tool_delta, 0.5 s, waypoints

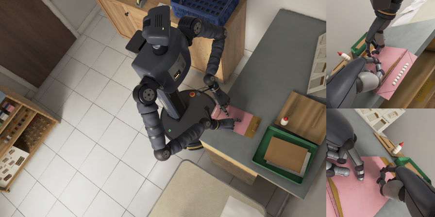R 8 1658 514, 23 97 3, 97 -23 8, 0, tips 33 78 94, 29 110 121, 5 40 64, -10 37 58, -22 38 55. L -29 1658 636, 12 97 -21, -53 24 81, 0, tips 33 -78 95, 28 -110 121, 5 -40 64, -10 -38 59, -22 -38 55. Base. Camera 2454, -23 90 37, 97 25 0

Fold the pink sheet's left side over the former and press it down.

R498510492503499501500t500500500i498494502m500500501r500500500l501500500 L499489491497499499500i498505502m500500500r500500500l500500500 B500500500
